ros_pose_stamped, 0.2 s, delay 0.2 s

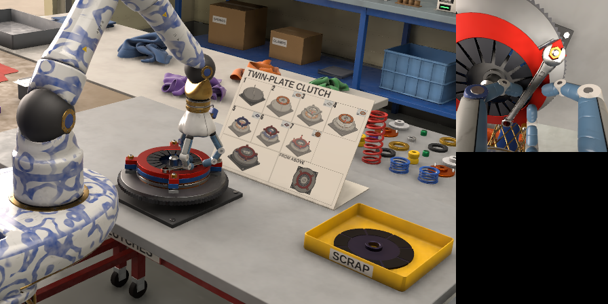R 496 0 105, -1 0 -100, -23 -97 1, 35, tips 0 -25 133, 22 13 132, -22 13 132. Base. Camera -734 -1134 822, 71 60 -37, 66 -75 6
pose: {position: {x: 0.4959, y: 0.0003, z: 0.1048}, orientation: {x: 0.993, y: -0.116, z: -0.006, w: 0.002}}
gripper: {position: 0.0347}
thumb: {thumb_x: 0.0000, thumb_y: -0.0252, thumb_z: 0.1325}
index: {index_x: 0.0222, index_y: 0.0125, index_z: 0.1322}
middle: {middle_x: -0.0220, middle_y: 0.0126, middle_z: 0.1323}
base: {forward: 0.0000, left: 0.0000, turn_left: 0.000}

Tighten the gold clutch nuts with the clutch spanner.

pose: {position: {x: 0.4929, y: -0.0006, z: 0.1019}, orientation: {x: 0.993, y: -0.116, z: -0.006, w: 0.002}}
gripper: {position: 0.0346}
thumb: {thumb_x: 0.0000, thumb_y: -0.0251, thumb_z: 0.1325}
index: {index_x: 0.0221, index_y: 0.0124, index_z: 0.1322}
middle: {middle_x: -0.0219, middle_y: 0.0126, middle_z: 0.1324}
base: {forward: 0.0001, left: 0.0001, turn_left: 0.000}
